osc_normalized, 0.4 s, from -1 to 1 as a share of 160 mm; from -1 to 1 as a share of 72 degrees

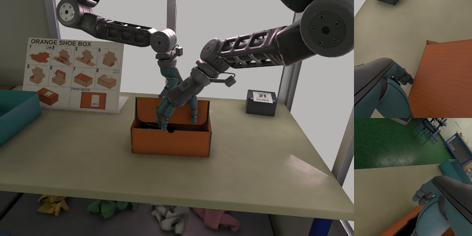R 48 -135 124, 4 18 -98, -100 7 -3, 87, tips 14 -3 125, 21 98 125, 4 99 125, -13 98 122. L 97 11 110, -46 -30 -84, -83 -19 52, 96, tips 14 13 123, 21 -96 127, 4 -106 125, -12 -106 122. Base. Camera -333 -773 495, 45 78 -43, 87 -49 4

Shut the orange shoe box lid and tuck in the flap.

[-0.020, -0.049, -0.051, 0.046, 0.020, 0.046, -0.85, -0.001, -0.006, 0.001, 0.000, 0.000, 0.000, 0.000, 0.000, 0.000, 0.000, 0.000, 0.000, -0.014, -0.019, -0.026, 0.017, -0.082, 0.038, -1.00, 0.002, -0.007, -0.001, -0.004, -0.051, -0.011, 0.000, 0.000, 0.000, 0.000, 0.003, 0.000, 0.000, 0.000, 0.000]
